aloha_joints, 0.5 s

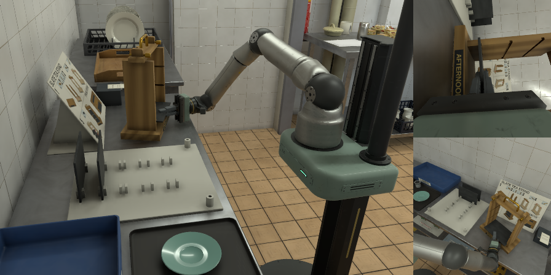R joints 83 73 26 85 75 70 -63, 484 -434 66, 94 33 0, 0 0 100, 6. Torso joints 584. Base. Camera 671 949 650, -24 -86 -45, -97 25 2
[1.450, 1.275, 0.448, 1.484, 1.312, 1.215, -1.096, 0.05, 0.584, 0.000, 0.000, 0.000]

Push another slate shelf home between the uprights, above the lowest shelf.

[1.449, 1.274, 0.449, 1.483, 1.313, 1.214, -1.095, 0.22, 0.584, 0.000, 0.000, 0.000]
